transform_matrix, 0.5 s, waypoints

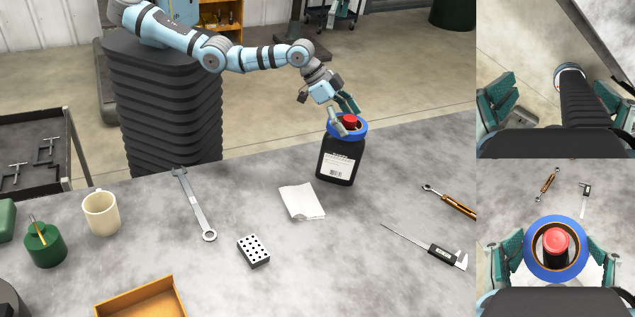R 714 -158 210, 70 0 -71, 0 -100 1, 99. L 553 212 335, 0 0 -100, 0 -100 0, 120. Camera 791 -1044 786, -32 69 -65, 90 44 3
right matrix: 0.713 0.001 0.701 0.714 0.006 -1.000 -0.004 -0.158 0.701 0.007 -0.713 0.210; gripper: 0.099
left matrix: 1.000 0.000 -0.002 0.553 0.000 -1.000 0.000 0.212 -0.002 0.000 -1.000 0.335; gripper: 0.120

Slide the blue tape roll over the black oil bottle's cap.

right matrix: 0.712 0.002 0.702 0.715 0.006 -1.000 -0.004 -0.158 0.702 0.007 -0.712 0.201; gripper: 0.090
left matrix: 1.000 0.000 -0.002 0.553 0.000 -1.000 0.000 0.212 -0.002 0.000 -1.000 0.336
